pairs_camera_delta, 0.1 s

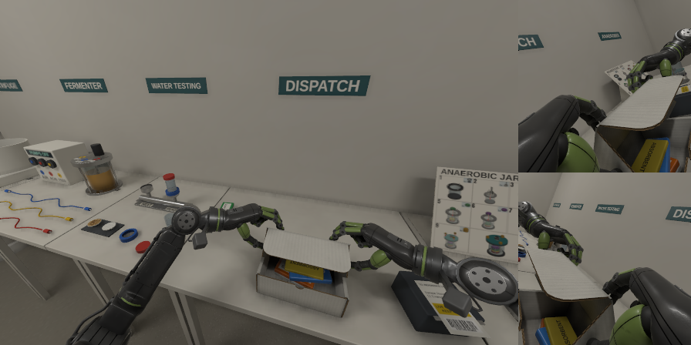R 213 198 452, -57 53 63, -41 -85 35, 52, tips 14 15 124, 24 83 125, 6 81 125, -10 40 64, -22 39 58. L 29 175 498, 66 68 32, -70 71 -7, 56, tips 13 -11 124, 24 -83 126, 6 -81 125, -9 -40 65, -21 -39 59. Base. Camera 1341, 0 -90 -44

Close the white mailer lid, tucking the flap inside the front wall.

R: position x=+1 y=+1 z=-4 rotation rx=-9.0 ry=+2.7 rz=+1.4 grip=+6 thumb thumb_x=+0 thumb_y=-5 thumb_z=+0 index index_x=+0 index_y=+1 index_z=+0 middle middle_x=+0 middle_y=+3 middle_z=+0 ring ring_x=+0 ring_y=+0 ring_z=+1 little little_x=+0 little_y=+0 little_z=+1 | L: position x=-2 y=+0 z=-3 rotation rx=-7.5 ry=-4.7 rz=+2.7 grip=+3 thumb thumb_x=+1 thumb_y=+2 thumb_z=+0 index index_x=+0 index_y=-1 index_z=+0 middle middle_x=+0 middle_y=+0 middle_z=+0 little little_x=+0 little_y=+0 little_z=+0 | base forward=+0 left=+0 turn_left=+0.0
